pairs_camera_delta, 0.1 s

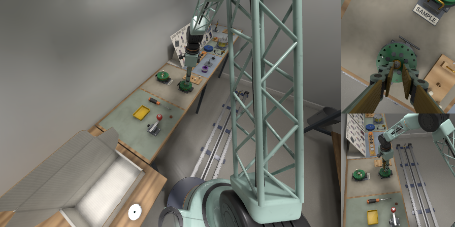R 140 -270 977, -1 58 81, 14 -80 58, 21. Base. Camera 725, 0 -58 -82

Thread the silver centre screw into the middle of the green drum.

position x=-13 y=-3 z=+4 rotation rx=+0.4 ry=+0.6 rz=-0.1 grip=-1 | base forward=+0 left=+0 turn_left=+0.0
